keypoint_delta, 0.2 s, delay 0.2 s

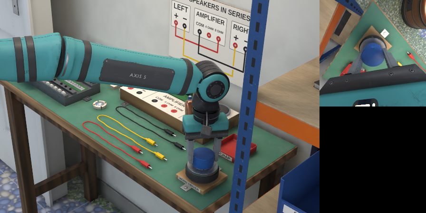R 129 803 1126, 0 100 0, -99 0 -16, 57. Camera 875, 1 50 87, 100 -2 0

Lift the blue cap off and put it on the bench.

R500497500454501548545501453
